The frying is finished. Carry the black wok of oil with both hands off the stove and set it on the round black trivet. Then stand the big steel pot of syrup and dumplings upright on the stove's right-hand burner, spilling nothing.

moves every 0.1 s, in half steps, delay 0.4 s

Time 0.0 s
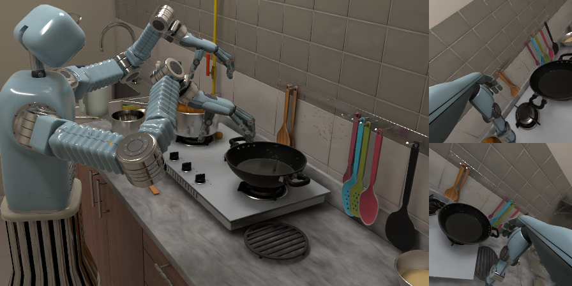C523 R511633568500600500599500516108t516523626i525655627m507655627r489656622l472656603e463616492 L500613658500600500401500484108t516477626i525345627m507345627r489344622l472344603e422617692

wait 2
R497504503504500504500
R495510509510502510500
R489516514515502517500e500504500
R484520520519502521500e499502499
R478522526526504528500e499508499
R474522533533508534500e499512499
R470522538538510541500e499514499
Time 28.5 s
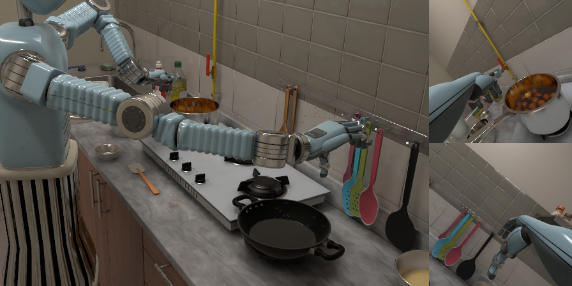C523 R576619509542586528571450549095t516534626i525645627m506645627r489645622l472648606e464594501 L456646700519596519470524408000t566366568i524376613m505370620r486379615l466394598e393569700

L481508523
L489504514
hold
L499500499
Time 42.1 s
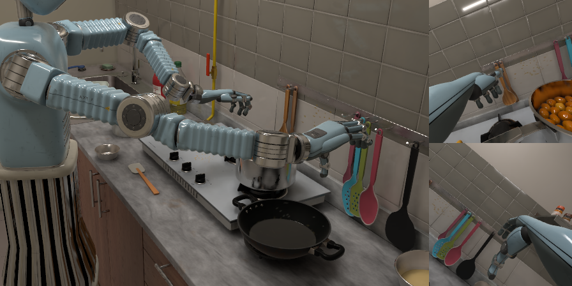C523 R576619509542586528571450549095t516534626i525645627m506645627r489645622l472648606e464593501 L524647644539591487421526444000t566367568i524376613m505371620r486379615l467394597e433581680

done
